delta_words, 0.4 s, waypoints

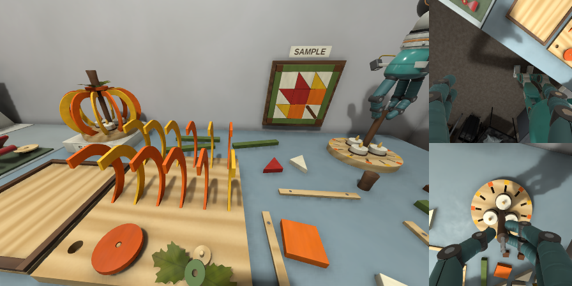R 458 115 382, 0 100 0, 99 0 17, 12, tips 0 -15 144, 12 15 146, -12 14 146. L -417 -82 -76, 0 100 1, 90 0 43, 126, tips 0 75 145, 12 -74 147, -12 -74 147. Base. Head -25 29. Camera 234, 0 48 88, 100 0 0

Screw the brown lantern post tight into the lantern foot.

R near 1 ccw 40 open 1t500500500i500501500m500502500 L right 0 B500500500
